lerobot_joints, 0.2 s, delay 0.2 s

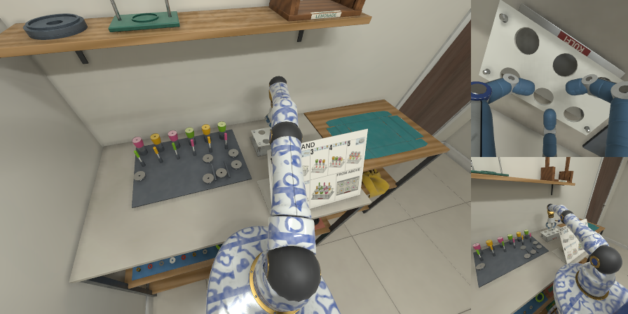R joints 19 74 3 25 -12 79 -108, 682 -248 99, -1 -15 -99, -3 99 -15, 44, tips 0 -29 133, 26 16 133, -26 16 133. Torso joints 594. Base. Head -14 50. Camera 15 133 764, 62 -15 -77, -23 -97 0
{"j1.pos": 19.2, "j2.pos": 73.9, "j3.pos": 3.1, "j4.pos": 25.1, "j5.pos": -11.8, "j6.pos": 78.9, "j7.pos": -107.9, "grip.pos": 31, "thumb_x.pos": 0.0, "thumb_y.pos": -29.1, "thumb_z.pos": 132.8, "index_x.pos": 26.3, "index_y.pos": 15.7, "index_z.pos": 132.9, "middle_x.pos": -26.2, "middle_y.pos": 15.7, "middle_z.pos": 133.2, "t1.pos": 593.9, "forward.pos": 0.0, "left.pos": 0.0, "turn_left.pos": 0.0, "pan.pos": -13.6, "tilt.pos": 50.3}

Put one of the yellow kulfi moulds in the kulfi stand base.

{"j1.pos": 17.8, "j2.pos": 71.6, "j3.pos": 3.1, "j4.pos": 27.9, "j5.pos": -11.8, "j6.pos": 78.9, "j7.pos": -106.3, "grip.pos": 30, "thumb_x.pos": 0.0, "thumb_y.pos": -29.1, "thumb_z.pos": 132.8, "index_x.pos": 25.4, "index_y.pos": 15.2, "index_z.pos": 132.8, "middle_x.pos": -25.1, "middle_y.pos": 14.7, "middle_z.pos": 133.2, "t1.pos": 593.9, "forward.pos": 0.0, "left.pos": 0.0, "turn_left.pos": 0.0, "pan.pos": -13.6, "tilt.pos": 50.3}
